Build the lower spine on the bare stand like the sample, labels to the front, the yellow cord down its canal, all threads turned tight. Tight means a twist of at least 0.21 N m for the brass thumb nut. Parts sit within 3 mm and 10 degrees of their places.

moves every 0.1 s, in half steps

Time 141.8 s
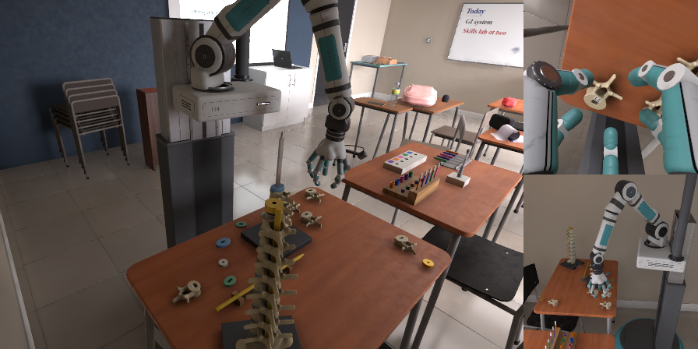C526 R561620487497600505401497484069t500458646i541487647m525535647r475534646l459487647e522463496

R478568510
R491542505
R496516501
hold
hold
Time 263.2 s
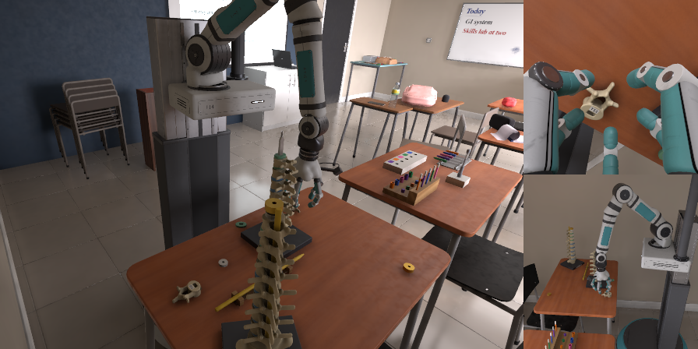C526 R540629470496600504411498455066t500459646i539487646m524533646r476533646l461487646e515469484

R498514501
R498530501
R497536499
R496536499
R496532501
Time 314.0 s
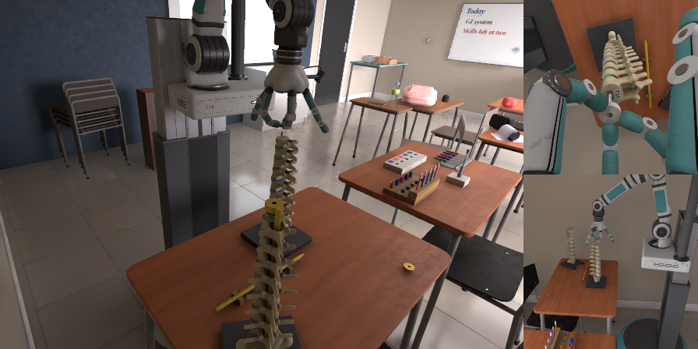C526 R517558435499600500458500409020t500482632i599468641m510514632r489514632l407470643e468439505

R501518502
R498510501
R496508501
R496506501
hold
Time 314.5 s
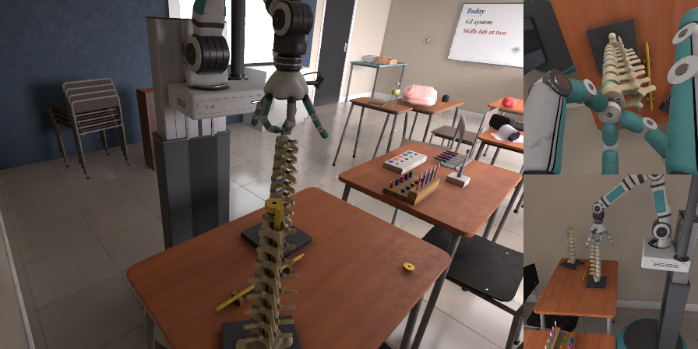C526 R517561435500600500458500409020t500482632i599468641m510514632r489514632l407470643e470440503

R497500499
hold
hold
hold
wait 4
R496510501
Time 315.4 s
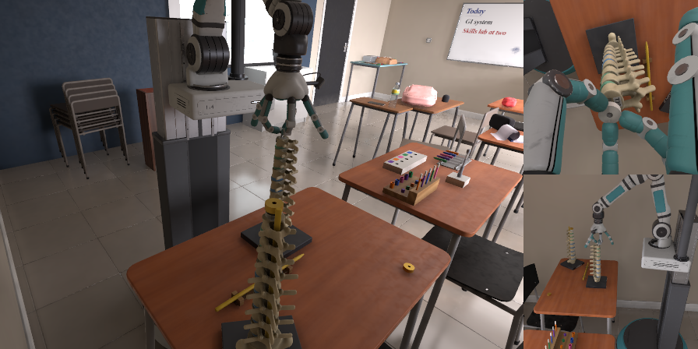C526 R517561435500600500458500409020t500482632i599468641m510514632r489514632l407470643e470440503

R496520501i502499498m499498499r501499499
R496516501t500501500i501500499m500499500
Rt500499500i501500500m500501500r500501500
hold
Rt500499500m501501500r499501500
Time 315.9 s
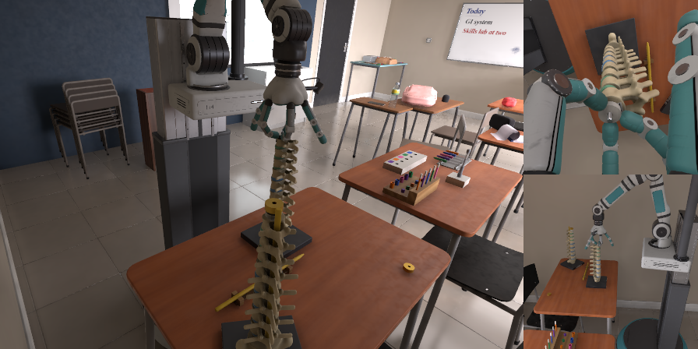C526 R517565435500600500458500409022t500480633i598469641m510515633r489515633l407470643e471440502

Rt500499500r499501500
Rt500497500i499500500m502503500r498503500
Rt500494500i505498497m504505500r496505500l494498496
Ri509497493m504505500r497505500l487496492
Ri511496491l486495491
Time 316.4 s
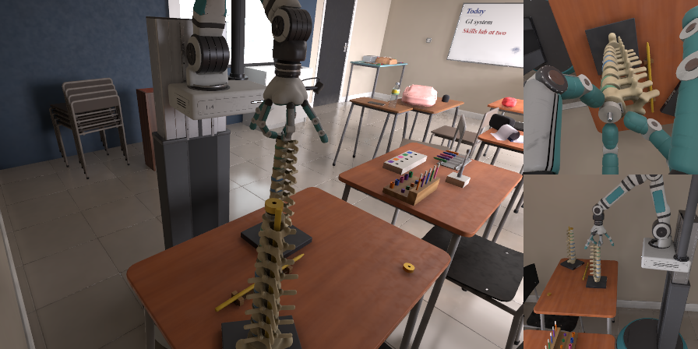C526 R517565435500600500458500409032t500475633i603467638m514519632r485519632l402468640e471440502

Ri509497493
Ri506498495l492498494
Ri504499497l494498495
Ri502499498
hold
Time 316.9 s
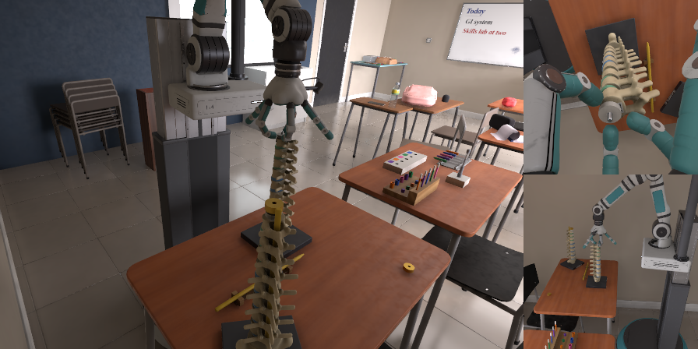C526 R517564435500600500458500409036t500474633i612464630m515521633r485521633l387463629e471440502

hold
R498488501
R498478501
R496474501
R496478501
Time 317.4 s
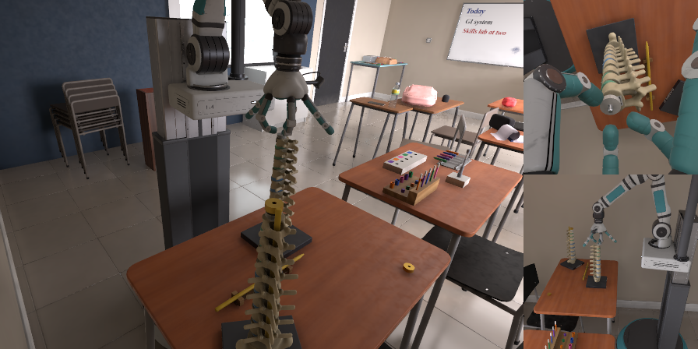C526 R517561435500600500458500409036t500474633i612464630m515521633r485521633l387463629e469440504

R497486499
hold
hold
hold
Rt500497502i499500500m502502502r498502502l501501501
Rt500484511i494502505m509513511r491513511l507503506
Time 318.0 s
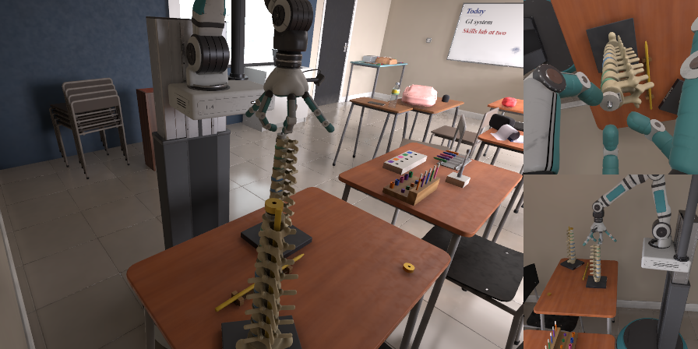C526 R517560435500600500458500409039t500472634i610464632m516522634r484522634l388464630e469439504

Rt500464516i484505511m523532517r477532517l517506512
Rt500446511i481506512m532545512r468545512l523507514
Rt500454504i484505509m529540503r471540503l520506512
Rt500471498i491503504
Ri497501500l506502503
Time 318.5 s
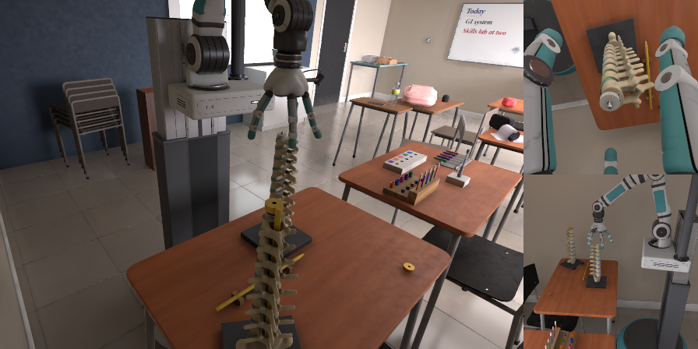C526 R517560435500600500458500409158t500412648i583473650m552572648r448572648l413472646e469439504

Ri501500498
Rt500499499i504499497
R504494492500494500500t500504499i501500496m498497499r502497499l503501499
R512488479500486500500t500507500i498501496m496494500r504494500l506502500
R528480459500472500500t500510500i494502497m494492500r506492500l509503500
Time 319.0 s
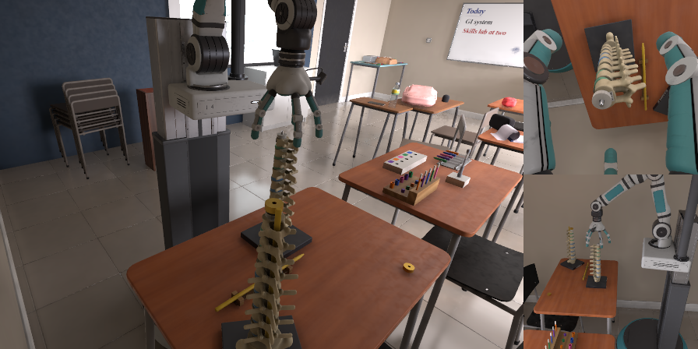C526 R519558432500600500465500406153t500416647i578475649m550568647r450568647l419474647e470440503

R546470436500458500500t500510500i495501497m494492500r506492500l510503500
R559472420500444500500t500509500i494502499m494492500r506492500l510503500
R570482415499432498500t500506499i492503499m494492499r506492499l510503499
R576510425499422498500t500505500i491503500m494492500r506492500l510503500
R577546446499418498500t500505500i490503500m494492500r506491500l511504500
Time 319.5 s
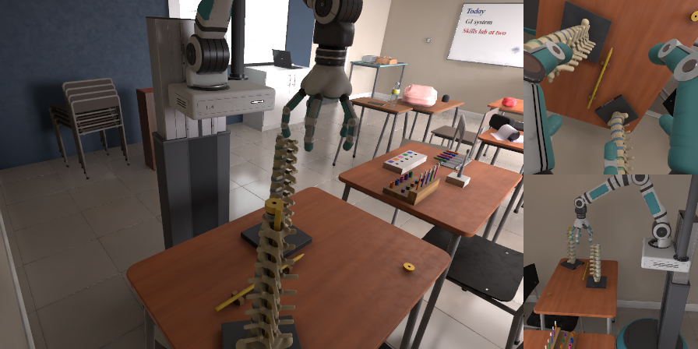C526 R537556412500600501525501403124t500428647i567478647m540556647r460556647l435479646e482447487

R571578472499420498500t500507500i489503500m494491500r506491500l511504500
R558598497497428499500t500507500i489503500m494491500r506491500l511504500
R550608510497434499500t500508500i489504500m494491500r507491500l511504500
R546610516499438498500t500508500i489504500m493491500r507491500l511504500
R544610517499440498500t500508500i489504500m493491500r507491500l511504500
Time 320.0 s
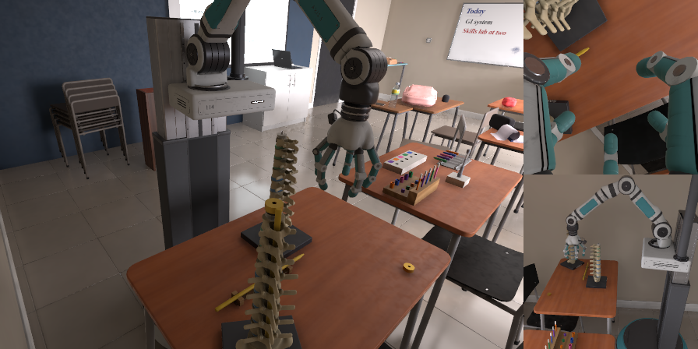C526 R553584412500600501578501438094t500440647i551484647m531543647r469542647l451484647e497461475

R544610517499440498500t500508500i489504500m493490500r507490500l511503500
R545610514499440498500t500509500i489504500m493490500r507490500l512503500
R546610516499440498500t500510500i488504500m493490500r507490500l512503500
R543606515499442498500t500511500i488503500m493490500r507490500l511504500
R541598514499446498500t500511500i488503500m493490500r507490500l511504500
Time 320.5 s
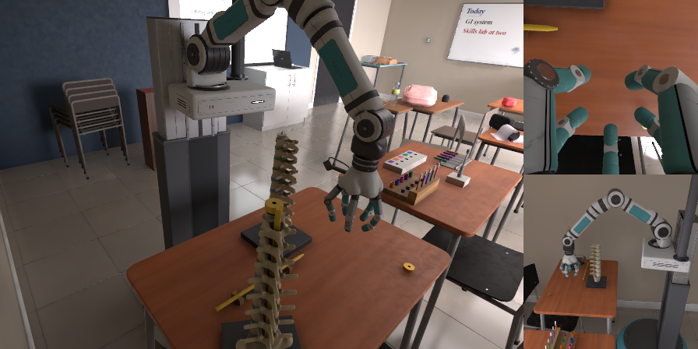C526 R566614416500600501599501488061t500454647i534489647m521529647r479528647l467489647e511479468

R531580511497454499500t500511500i494502500m496495500r504495500l505502500
R522556509497468499500t500511500i495502500m496495500r503496500l504501500
R512530504499482498500t500511500i496501500
R503510501t500502499i496501499m497497499r503496499l504501499
Rt500504498i491503497m495493497r505493497l508503497
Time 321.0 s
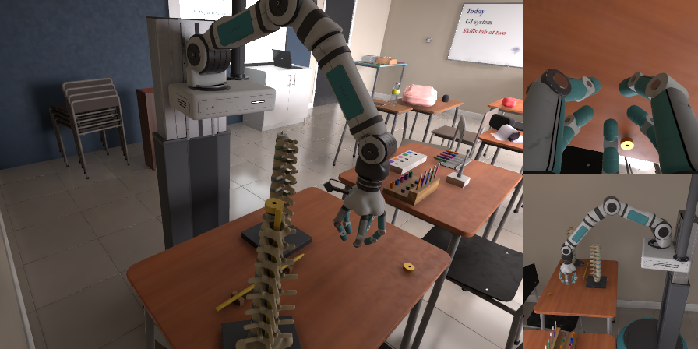C526 R570625417500600500600500509042t500467646i527491647m516522647r484522647l474491646e517489466

Rt500503500i499500500m500500499r500500499l501500500
Rt500502500i498501499m499499499r501499499l501500499
R498494501t500504499i496502498m498497498r502497498l504501498
R498484501t500501500i503499501m502502501r499502501l497499501e502488499
R498470501t500501500i501500500m500500501r500500501l500500501e502474499
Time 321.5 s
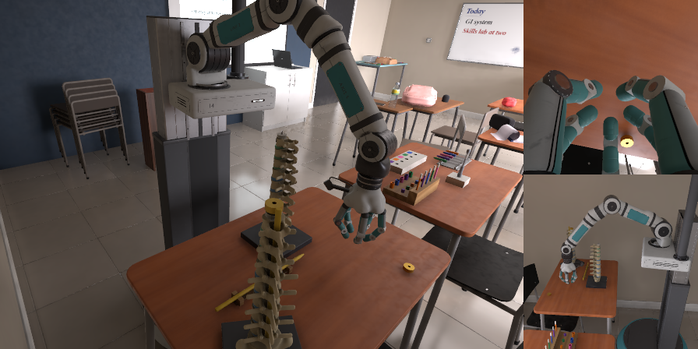C526 R570622417500600500600500509035t500472646i523492645m514520645r486520645l477492645e517488466

R498456501t500503499i497501499m498497499r502497499l503501499e502462499
R496448501t500500501i502499501m502502501r498502501l498499501e501454502
R496440501t500500501m502503501e499450503
R496452501e500458500
R498458501e502462499
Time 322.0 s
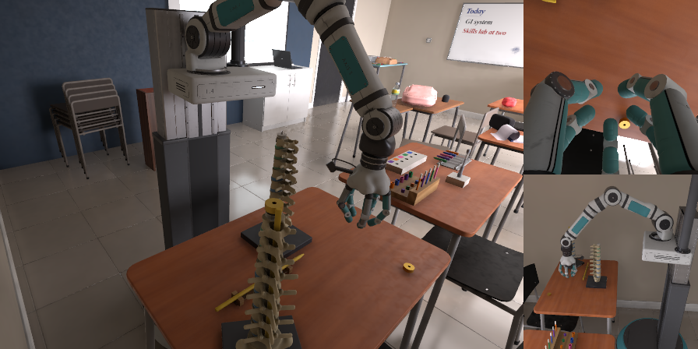C526 R570609417500600500600500509039t500472647i526492646m516522646r484522646l474491646e517475466

R498456501i501500500e502462499
R498456501i501500500l499500500e502462499
R496458501e502462499
R498458501e502464499
R498460501e502466499
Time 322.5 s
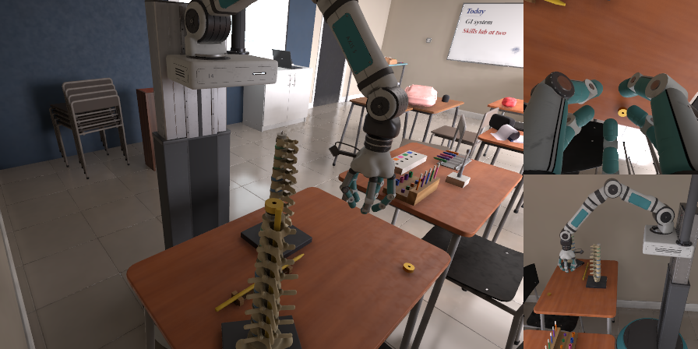C526 R570598417500600500600500509039t500472647i526491646m516522647r484522647l474491647e517464466

R498468501e503470497
R496480499e505482496
hold
R498498501
hold
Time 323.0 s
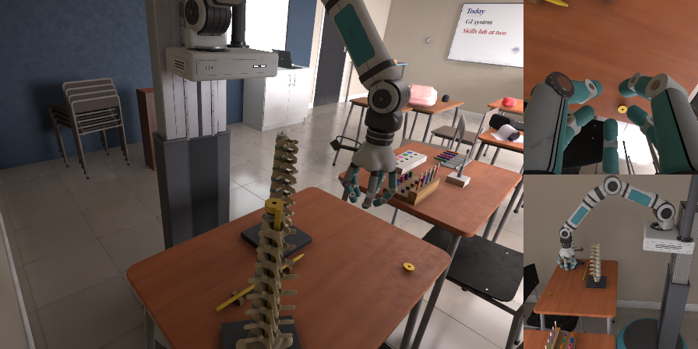C526 R571595417500600500600500509039t500472647i527491647m516522647r484522647l473491647e517460466

hold
hold
B504503500
B513511500
B524520500
R504502499 B530525500
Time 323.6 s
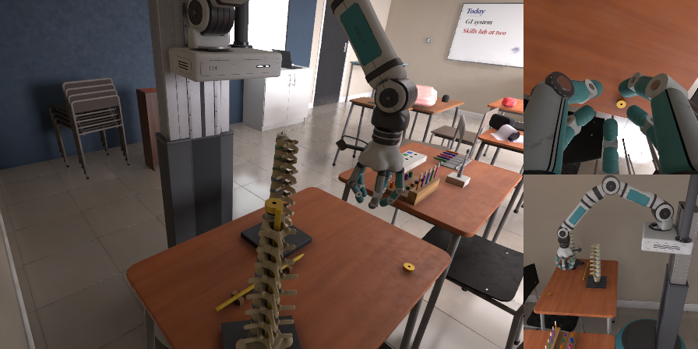C526 R576595415501600500600499509039t500472647i527491647m516522647r484522647l473491647e524460464

B529524500
B520518500
B508507500
hold
hold
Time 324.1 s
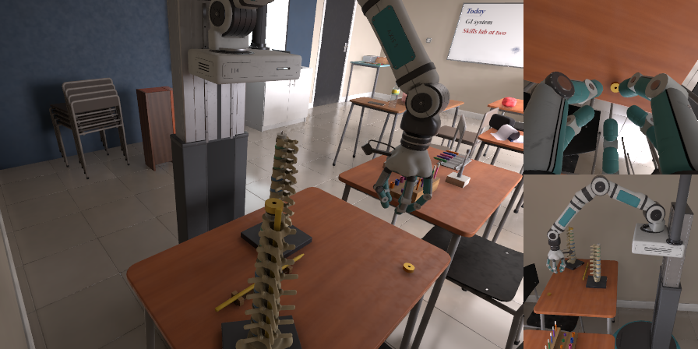C526 R588595412500600500600500509039t500472647i527491647m516522647r484522647l473491647e534459461

hold
hold
hold
hold
hold
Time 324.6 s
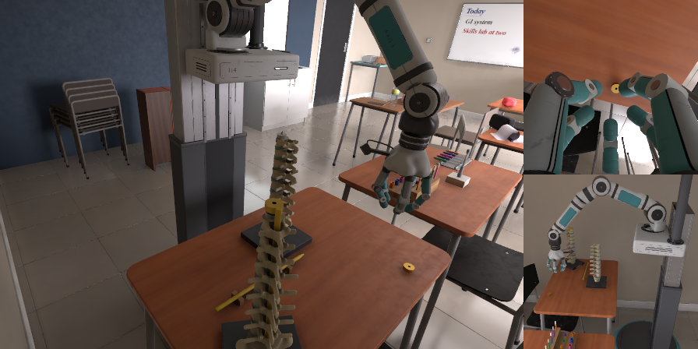C526 R588595412500600500600500509039t500472647i527491647m516522647r484522647l473491647e534460461

hold
hold
R508512497
R519530494
R532554489
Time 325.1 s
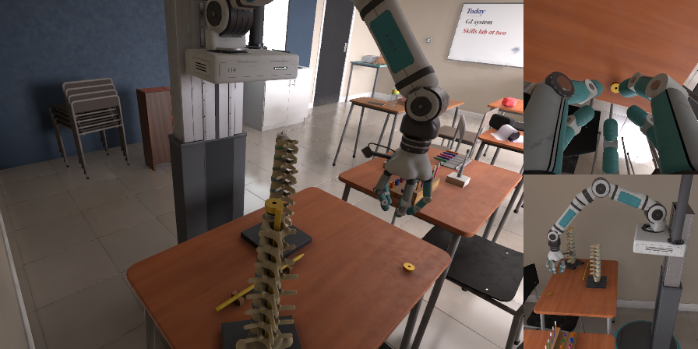C526 R590598412500600500600500509039t500472647i527491647m516522647r484522647l473491647e536464460

R545570484
R554582484
R554584484
R544584485
R530578490
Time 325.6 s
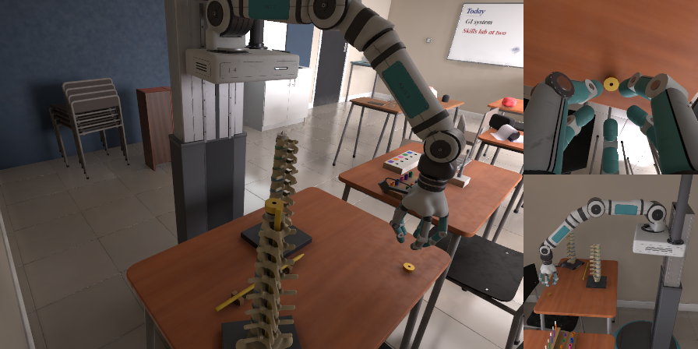C526 R603620407499600501600501509039t500472647i527491647m516522647r484522647l473491647e543493458

R515560495
R506540498
R500520500
hold
hold
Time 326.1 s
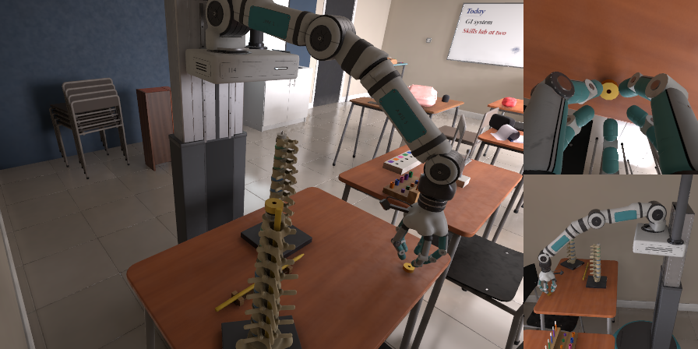C526 R606630407500600500600500509039t500472647i527491647m516522647r484522647l473491647e543507459

hold
R496510499
R495522498
R495532498
R497530499
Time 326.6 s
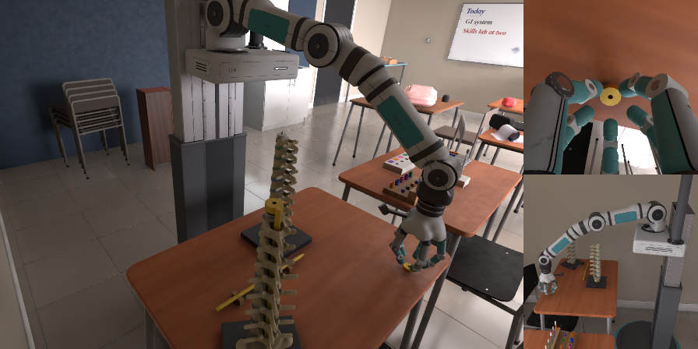C526 R606635406500600500600500509039t500472647i527491647m516522647r484522647l473491647e542513460

R496528501
R498522501
R496512501
hold
R498498501
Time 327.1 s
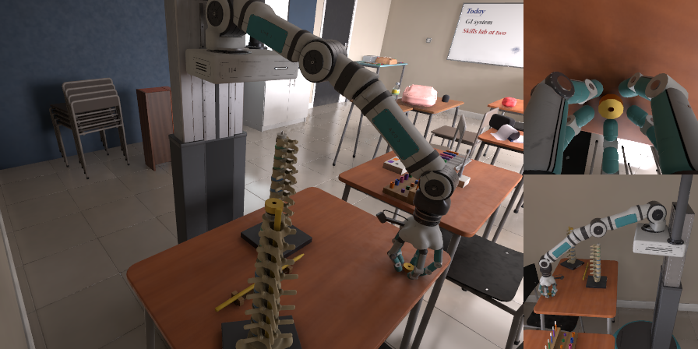C526 R606640406500600500600500509039t500472647i527491647m516522647r484522647l474491646e540520461

R498498501t500502500i499500500m499499500r501499500l501501500
Rt500505500i495502500m497496500r503496500l505502500
Rt500509500i492503500m495493500r505493500l508503500
Rt500505500i493502500m497496500r503496500l505501500
Rt500505500m497496500r503496500l505502500
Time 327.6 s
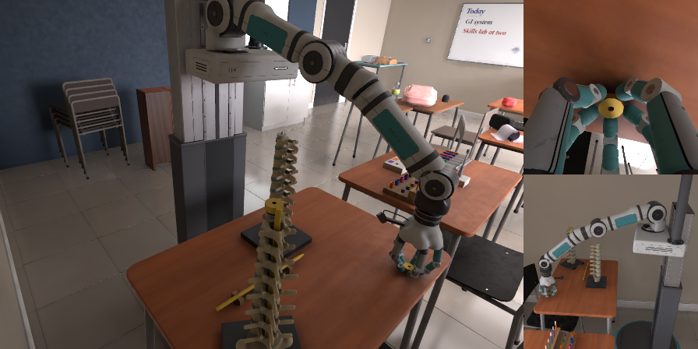C526 R606640406500600500600500509027t500479647i521494647m513518647r487517647l479493647e540521461

Rt500501499i499500499m499498499r501499499l501500499
Rt500504498i495502497m496495497r504495497l505502497
Rt500507496i490503495m494491494r506492495l509503495
Rt500509496i489504495m493490494r507491495l511504495
Rt500508496i490503495r506492495l510503495
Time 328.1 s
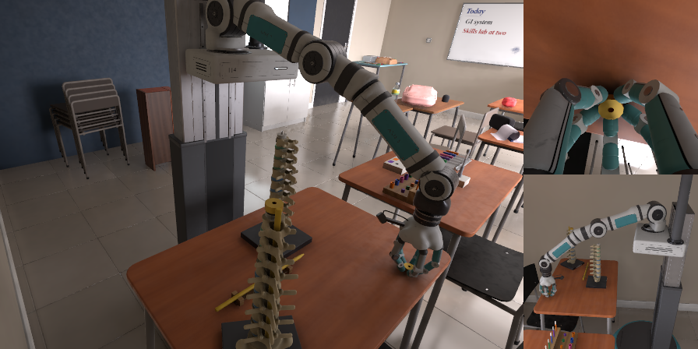C526 R606640406500600500600500509022t500481646i518494646m511516646r489515646l482494645e540521461

R496494501
R496482501t500505498i494502497m496493497r503495498l505502498
R498468501
R498454501r503495497l505502497
R496448501m496493496
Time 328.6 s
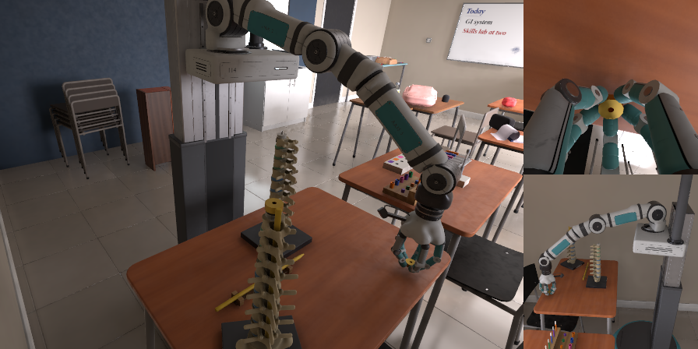C526 R606635406500600500600500509023t500481646i518494646m512516646r489515646l482494646e542512460

R496452501
R496464501
R498480501
hold
hold
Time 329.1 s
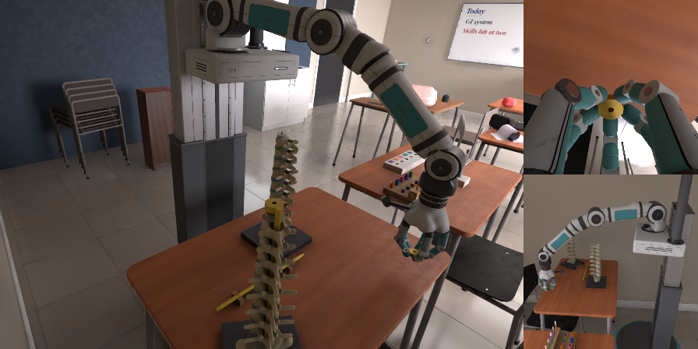C526 R606628406500600500600500509023t500481646i518494646m511516646r489515646l482494645e543504459

R487480505500492500500
R474460509500482500500
R458434512500472500500t500506497i493501496m496492496r504495497l506503497
R443418519500464500500
R436404522500458500500i492501496
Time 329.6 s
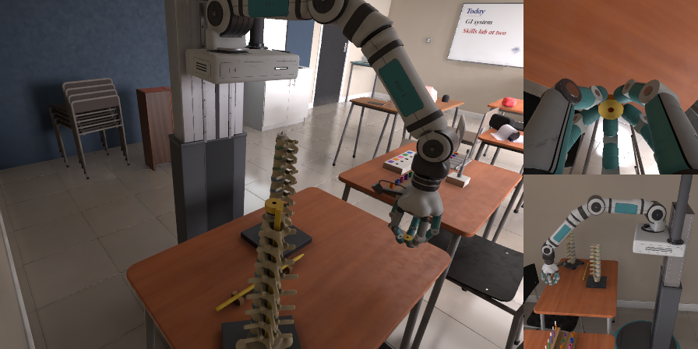C526 R598615409500600500596500528023t500481646i518494646m512516646r489515646l482494645e541483458

R432398523501454502500t500507496i491502496m495491495r505493496l508503496
R427398523501452502500t500508496i490503495m494490494r506492495l509503496
R424402524501452502500
R416408527503452501500
R412412528503452501500
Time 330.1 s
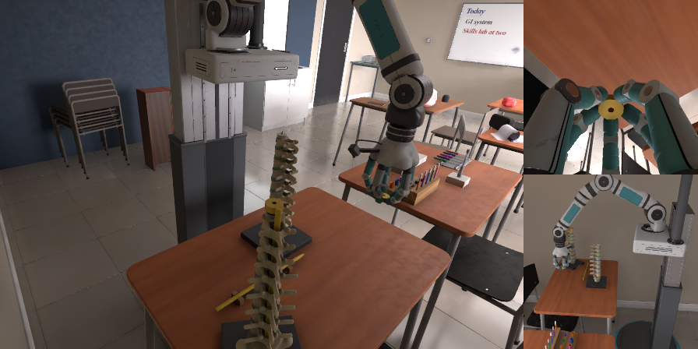C526 R578590415500600500575500566022t500481646i518494646m512516646r489515645l482494646e529450463

R407418530501452502500
R403424531501452502500
R402428534501452502500
R399432532501452502500
R397434533503452501500
